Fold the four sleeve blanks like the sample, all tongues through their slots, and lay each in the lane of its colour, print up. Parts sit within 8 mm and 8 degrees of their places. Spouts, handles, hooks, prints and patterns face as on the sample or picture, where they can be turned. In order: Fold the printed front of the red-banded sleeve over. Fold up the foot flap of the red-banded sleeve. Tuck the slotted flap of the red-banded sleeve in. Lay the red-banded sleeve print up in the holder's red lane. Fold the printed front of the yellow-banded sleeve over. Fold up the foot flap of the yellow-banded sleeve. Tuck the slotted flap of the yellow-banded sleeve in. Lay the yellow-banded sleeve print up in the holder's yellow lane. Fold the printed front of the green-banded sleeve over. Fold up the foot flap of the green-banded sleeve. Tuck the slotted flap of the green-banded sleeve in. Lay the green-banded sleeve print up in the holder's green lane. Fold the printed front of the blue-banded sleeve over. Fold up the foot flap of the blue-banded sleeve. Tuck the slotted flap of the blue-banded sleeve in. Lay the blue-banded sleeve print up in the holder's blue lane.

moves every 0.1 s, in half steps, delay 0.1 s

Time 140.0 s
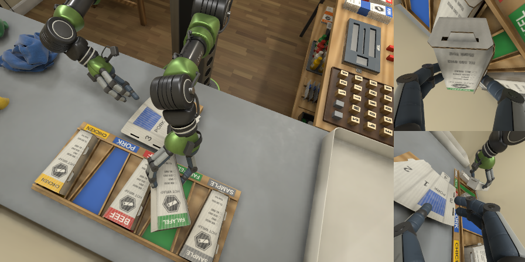C564 R458639341569529433476423442044t500438645i512500640m488500641e432598453 L494641277466568435589546503060t500542645i512464646m488464647e520601397

R499498503 L515514463501562442500
L515522466496562442500
L514532469495558447500
L509548481496542461500
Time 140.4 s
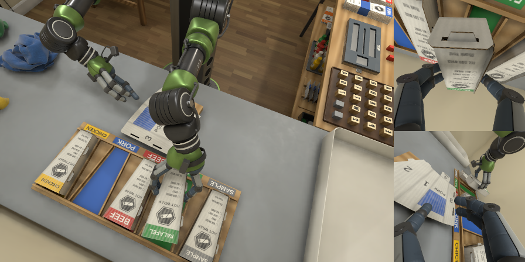C564 R458639341569529433476423442044t500438645i512500640m488500641e432598453 L497644270470580448594514468060t500542645i512464646m488464647e519599390

L506558490497522479500
L502548499
L499528503
hold
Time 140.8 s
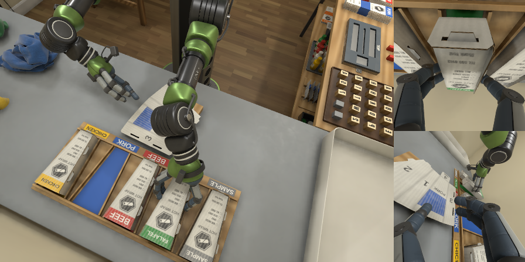C564 R458639341569529433476423442044t500438645i512500640m488500641e432598453 L498653268473583451589501454060t500542645i512464646m488464647e519598387

hold
L499498503
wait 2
Rt500522501i500520505m500520505 L499514503498502501500
Rt500513501i500546506m500546506 L497528502
